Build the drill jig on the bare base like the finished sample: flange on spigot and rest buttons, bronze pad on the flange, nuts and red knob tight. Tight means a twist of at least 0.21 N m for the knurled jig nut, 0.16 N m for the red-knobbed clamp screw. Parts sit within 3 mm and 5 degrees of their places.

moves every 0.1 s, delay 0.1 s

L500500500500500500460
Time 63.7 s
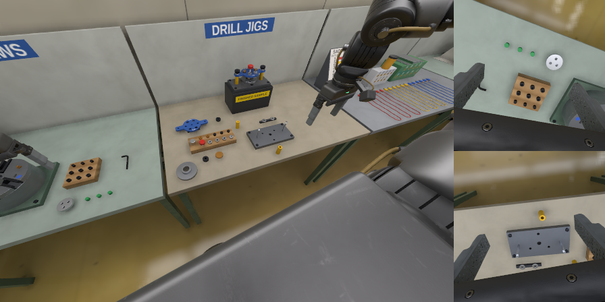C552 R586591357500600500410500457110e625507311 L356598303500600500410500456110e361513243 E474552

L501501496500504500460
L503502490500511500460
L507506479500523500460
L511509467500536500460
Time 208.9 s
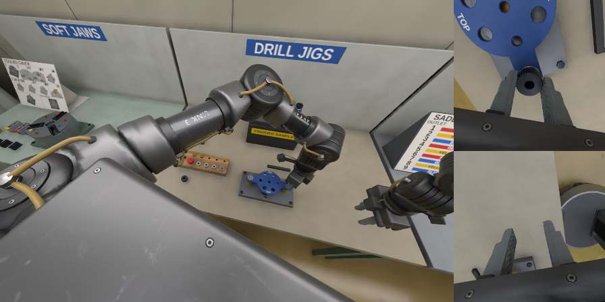C554 R615639280500600500477500403037e649544238 L568654316500600500577500564031e517553328 E528554

L499501499500540500500
hold
L499501499500504500500
hold
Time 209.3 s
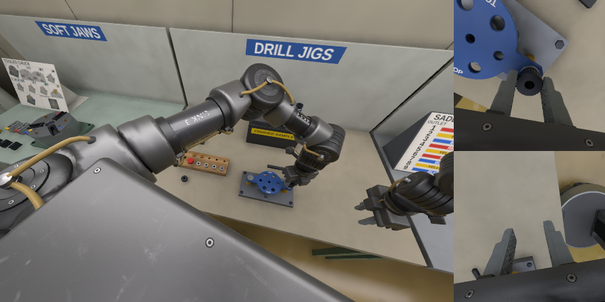C554 R615639280500600500477500403037e649544238 L568654316500600500599500514031e517553328 E528554

hold
L500500500
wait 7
L500500500500500500510
L500500500500500500509
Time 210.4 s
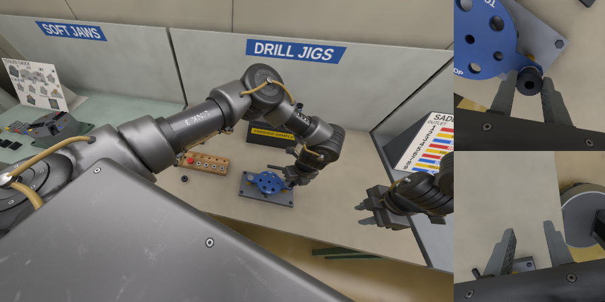C554 R615639280500600500477500403037e649544238 L569654316500600500599500513031e517553328 E528554

hold
hold
L499498500
L499493500
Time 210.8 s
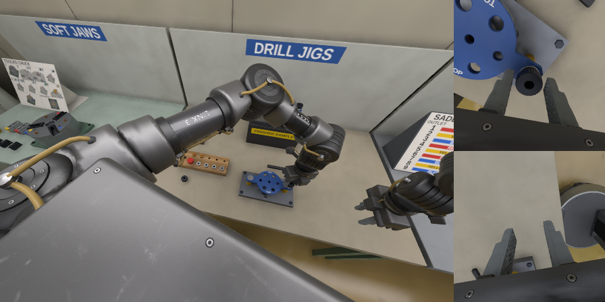C554 R615639280500600500477500403037e649544238 L569654316500600500599500513040e517553328 E528554

L497486500
L490476501500498500500
L478472502500495500506
L461480506500492500500
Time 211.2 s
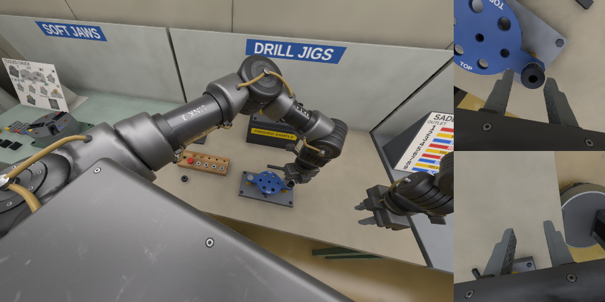C554 R614639280500600500477500403037e649544238 L566648316500600500599500515040e515550330 E528554

L447495507499489500500
L440505509499487500500e456499536
L439507509499487500500e455501532
L440507509500487501500
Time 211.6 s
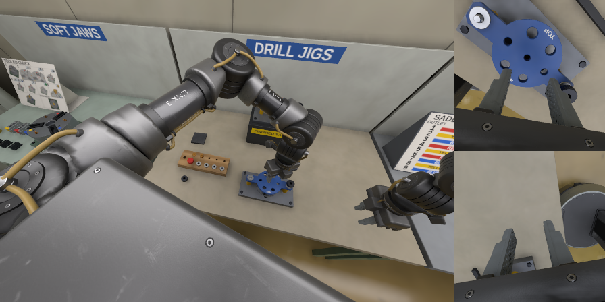C554 R615639280500600500477500403037e649544238 L547646319501600500596499529046e502546342 E528554

L441507507500487501500
L441506508500487501500
L440507508500487500500
L439507509499487500500
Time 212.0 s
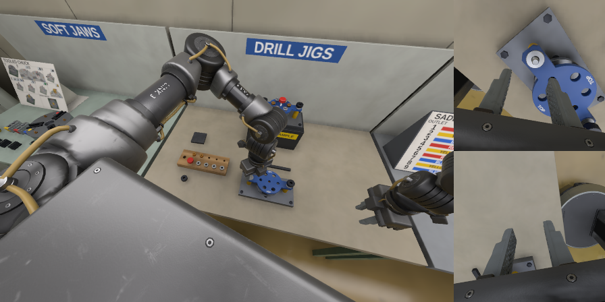C554 R615638281500600500477500403037e649544238 L524648322500600500589500545046e484547352 E528554

L439507509499487500500e448504516
L440507509500487501500
L440507508500488501500
L440507507500488501500
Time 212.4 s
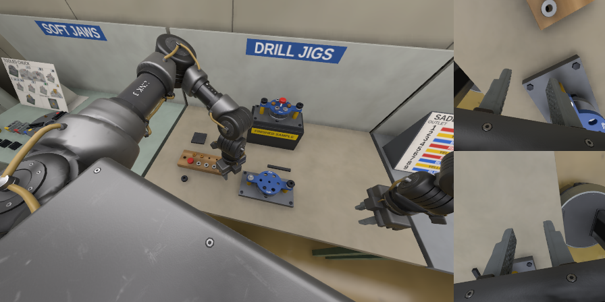C554 R615639280500600500477500403037e649544238 L502651326500600500580500560046e465549359 E528554

L440506508500487500500
L440507509500487500500e434504500
L440507509500487500500e426511494
L439507509500487500500e420513487
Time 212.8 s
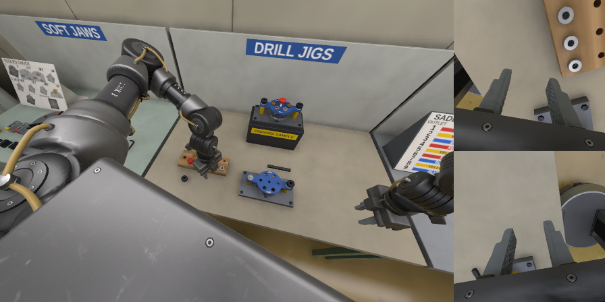C554 R615639280500600500477500403037e649544238 L479654329501600500569500572046e441552360 E528554

L440508508500487500500
L442509508500487500500
L447514507500489501500e433513472
L460522506500492501500e451519475
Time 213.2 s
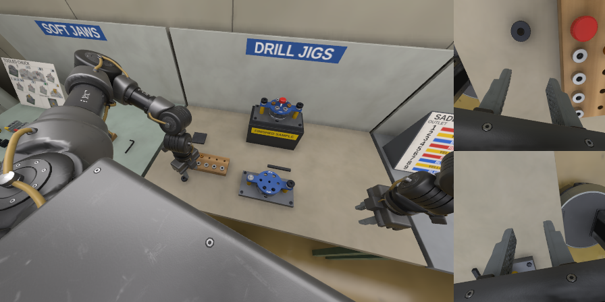C554 R615639280500600500477500403037e649544238 L457656332501600500556500583046e411556354 E528554

L474528504500495501500e472520483
L489527502500497500500e491515493
L497520501
L501510500
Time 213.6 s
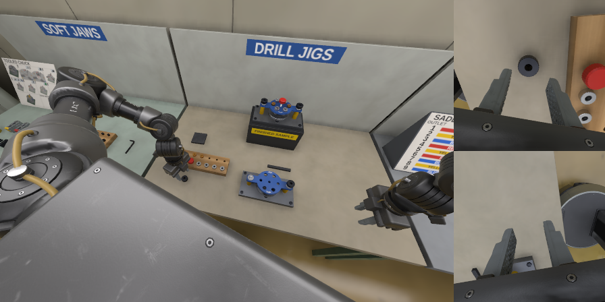C554 R615639280500600500477500403037e649544238 L448667333500600500551500586046e398563347 E528554

hold
L500500500
hold
hold
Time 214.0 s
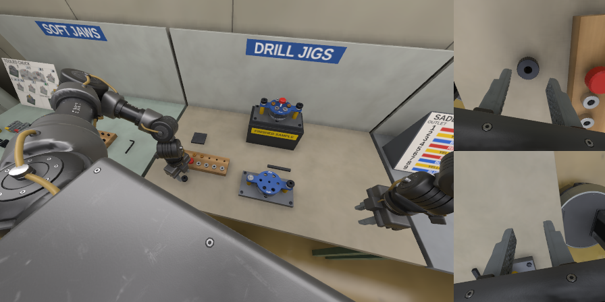C554 R615639280500600500477500403037e649544238 L448668333500600500551500586046e398564347 E528554

L500503500
L499508499
L498514499
L498518499
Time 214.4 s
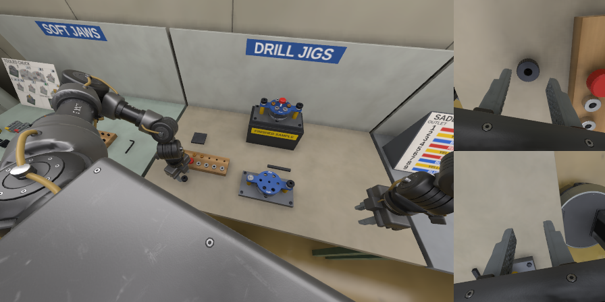C554 R615639280500600500477500403037e649544238 L447670333500600500550500586046e398565347 E528554

L498518499
L499516499
L499510500
L500505500
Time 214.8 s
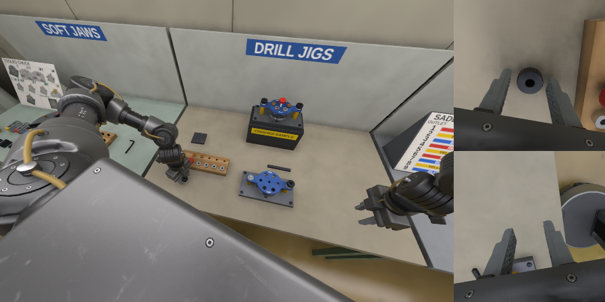C554 R615639280500600500477500403037e649544238 L447677333500600500551500586046e399569346 E528554

L500501500
L500500500500500500460
L500500500500500500460
L500500500500500500460
